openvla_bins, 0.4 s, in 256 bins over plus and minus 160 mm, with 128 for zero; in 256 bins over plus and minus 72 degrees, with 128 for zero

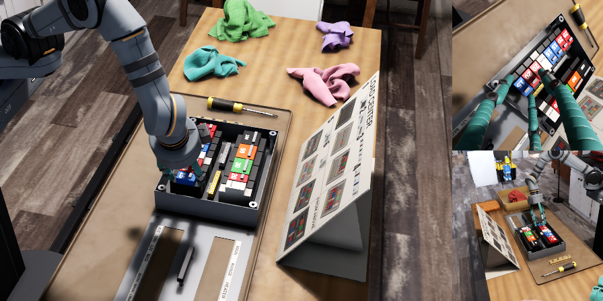R -89 46 1340, 8 38 92, 21 -91 35, 65. Base. Camera 1837, 3 -76 -65

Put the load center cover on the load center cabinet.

128 122 122 128 128 128 130 128 128 128
